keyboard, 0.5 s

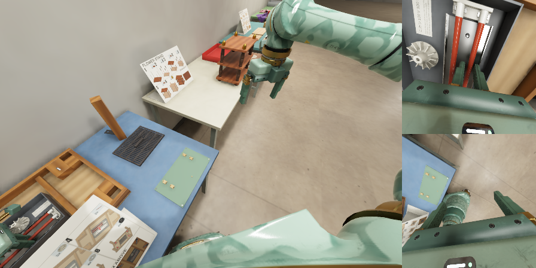R 199 273 398, 0 100 0, 97 0 26, 110. L -638 628 15, 0 100 1, 88 0 -48, 20. Base. Head -15 50. Camera 665, 0 77 64, 100 0 0

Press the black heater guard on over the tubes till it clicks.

R> r12 s1 L> d1 r12
